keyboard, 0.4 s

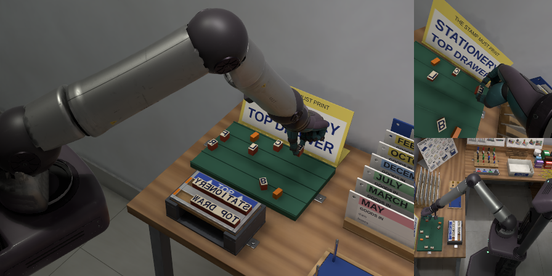R 194 1005 1080, 0 100 0, 60 0 80, 8, tips 15 30 124, 17 61 126, 7 44 69, -10 40 61, -21 39 54. Base. Camera 1087, -2 67 74, 100 3 0

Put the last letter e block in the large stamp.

> a99 r6 s50 x8 middle 0 0 -3 ring 0 1 -4 little -1 1 -3
